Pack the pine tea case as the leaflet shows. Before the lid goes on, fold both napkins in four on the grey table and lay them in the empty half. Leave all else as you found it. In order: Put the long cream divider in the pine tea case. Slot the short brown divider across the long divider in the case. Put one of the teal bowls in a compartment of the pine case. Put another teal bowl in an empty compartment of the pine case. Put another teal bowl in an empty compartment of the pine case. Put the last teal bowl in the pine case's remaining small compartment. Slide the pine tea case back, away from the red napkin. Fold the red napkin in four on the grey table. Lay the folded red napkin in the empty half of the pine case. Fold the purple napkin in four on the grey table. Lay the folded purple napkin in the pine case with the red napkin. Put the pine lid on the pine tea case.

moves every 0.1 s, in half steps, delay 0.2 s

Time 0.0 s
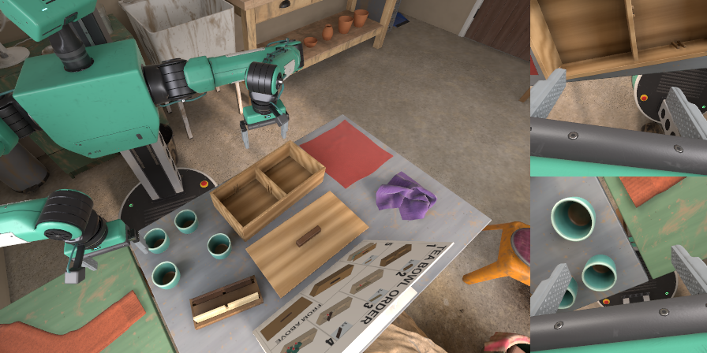C553 R407663312500600500405500468110e315620310 L495654400499600499406499467110e518631485

R498498501 L498498501
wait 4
L498498501
L500500500498500501500
hold
L500500500
Re502502499 L500500500498502501500e501508497
L502502499e499510498
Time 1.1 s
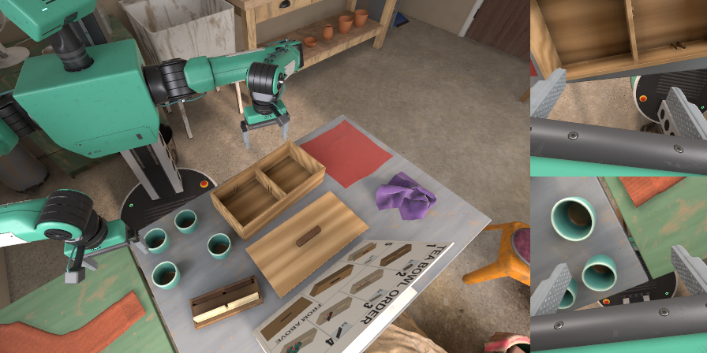C553 R407663312500600500405500468110e315620310 L496654400499600499406499467110e517631485

L502502499e499508498
L501502497499500503500e499506498
L501502497e500508496
L501502497497502504500e499510498
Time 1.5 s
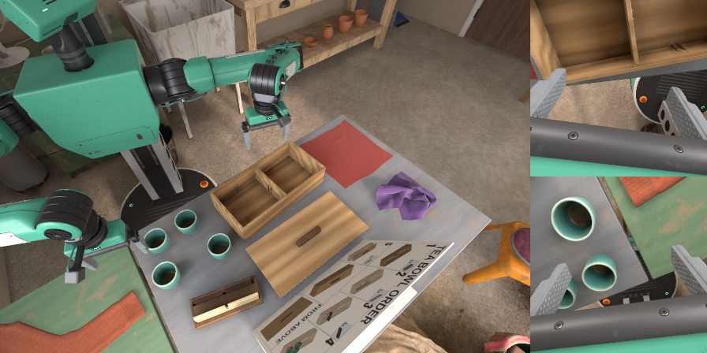C553 R407663312500600500405500468110e315620310 L497655399498600498405498468110e517633485

L500504496e500512496
L499502494496502502500e501512493
L499504494496504502500e500508491
L499504494497504504500e500506491
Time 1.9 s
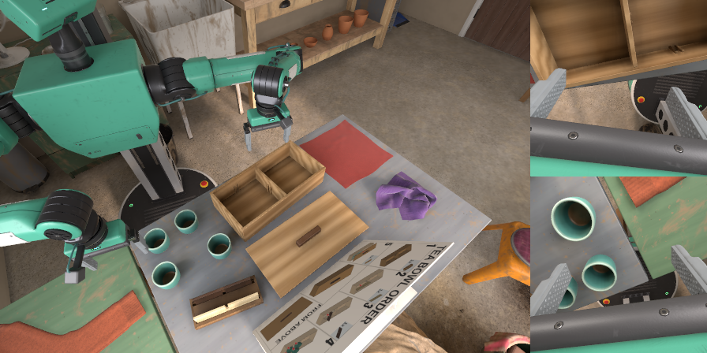C553 R407663312500600500405500468110e315619310 L497656399496600497405495469110e517635485

L498504492499504503500e503510487
L497504490497504504500e503512492
L498504487496504502500e503510492
L496506488496504502500e502510486
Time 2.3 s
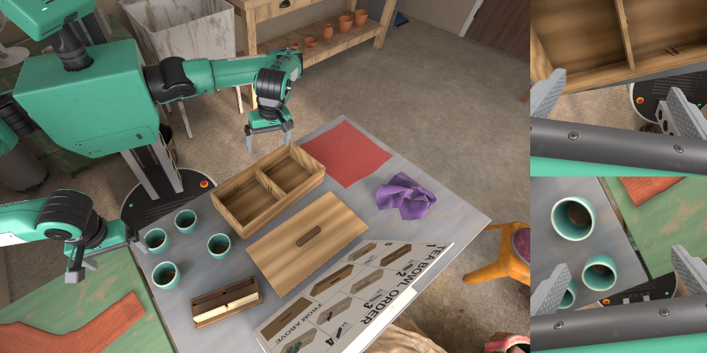C553 R407663312500600500405500468110e315619310 L497657396494600495404493472110e518638483

L496504487496506502500e503512483
L496504487497506504500e503508483
L495502485499506503500e505508484
L494502483498508501500e505504484
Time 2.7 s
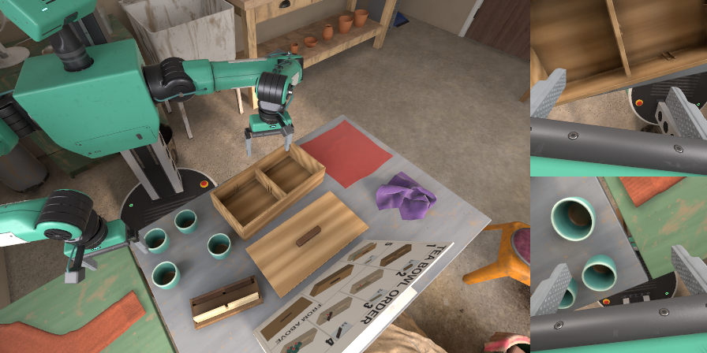C553 R407663312500600500405500468110e315619310 L497658393492599493404490476110e518641481

L493502481496508502500e504506480
R496498502 L491500482496508502500e504506480
L491500482498508501500e505504479
L492500479497508499500e505500475
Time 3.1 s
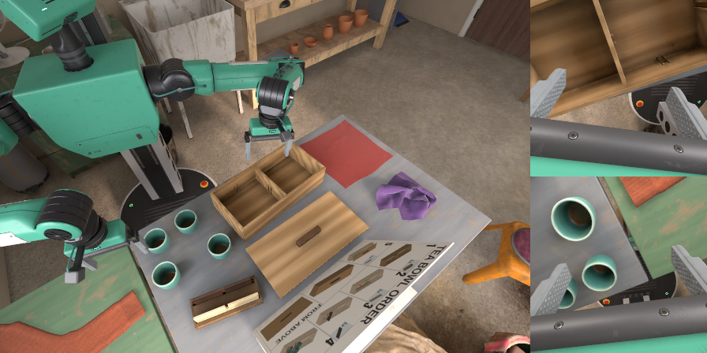C553 R407663312500600500405500468110e315619310 L496659389489599492403488481110e519642477

L492498479497508499500e505500475
L490498480497508499500e505502479
L490496480497508499500e505500478
L492496479497510499500e504500471
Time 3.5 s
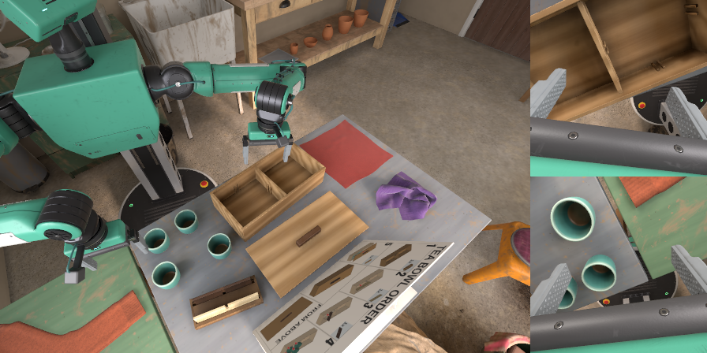C553 R407663312500600500405500468110e315620310 L495660385489599491402488487110e520643473

L492494479499510498500e505500470
L491494482498508496500e505498473
L491492482498508496500e505496478
L492494484498508496500e504494480
